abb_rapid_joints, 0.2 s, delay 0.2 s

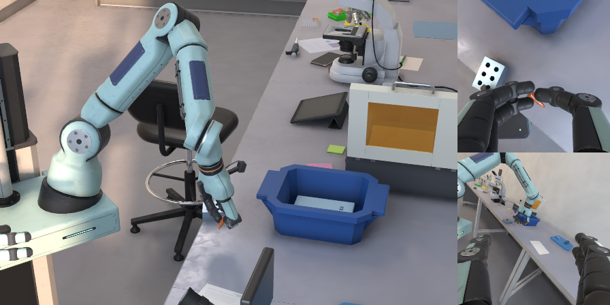R joints 16 22 -2 112 33 97 -96, 523 -126 1139, 7 99 -12, 94 -2 34, 152, tips 0 -92 177, 15 90 178, -15 90 178. L joints 51 21 50 116 147 -81 49, 466 426 960, -7 26 -96, 99 -5 -9, 0, tips 0 12 158, 15 -7 159, -15 -11 160. Torso joints 478. Camera 1847 -428 1998, -75 47 -46, 53 85 -1
T_ROB_R: MoveAbsJ [15.6,21.6,-1.8,112.4,33.1,96.8,-95.8], vmax, fine, tool0;
T_ROB_R: g_MoveTo 152.3;
T_ROB_R: Set_thumb [0.0,-91.8,176.7];
T_ROB_R: Set_index [15.2,90.1,178.2];
T_ROB_R: Set_middle [-15.2,90.1,178.2];
T_ROB_L: MoveAbsJ [50.8,20.7,49.7,116.0,146.7,-80.9,48.7], vmax, fine, tool0;
T_ROB_L: g_MoveTo 0.0;
T_ROB_L: Set_thumb [0.0,12.4,158.1];
T_ROB_L: Set_index [15.2,-7.5,159.0];
T_ROB_L: Set_middle [-15.2,-10.7,160.5];
Set_torso [478.1];

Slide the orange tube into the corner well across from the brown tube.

T_ROB_L: MoveAbsJ [42.8,19.1,44.6,123.4,139.4,-91.9,58.8], vmax, fine, tool0;
T_ROB_L: Set_thumb [0.0,11.1,157.6];
T_ROB_L: Set_index [15.2,-7.4,159.1];
T_ROB_L: Set_middle [-15.2,-6.9,158.5];
